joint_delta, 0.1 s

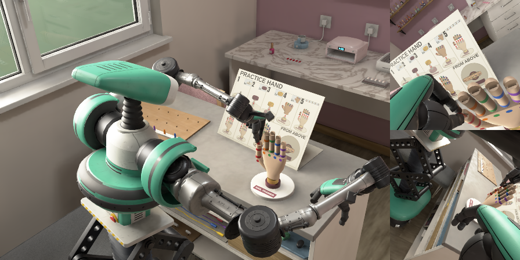R joints 122 95 -100 79 -57 113 82, 330 -529 175, 1 0 -100, -6 100 0, 65, tips 15 7 124, 24 87 126, 7 87 125, -10 41 66, -21 39 60. L joints 118 -4 -94 89 69 -97 107, 468 -139 193, 10 0 -100, -96 -28 -9, 0, tips 15 -37 125, 17 -51 125, 6 -45 62, -10 -43 56, -22 -42 51. Torso joints 238. Base. Camera -523 -998 1037, 54 66 -52, 75 -65 -5

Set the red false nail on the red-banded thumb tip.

R500500500500500500500501t500500500i500500500m500500500l500501499 L500501500501500500500500t500501500i499497501m500500500r500500500l501501500 B500500500
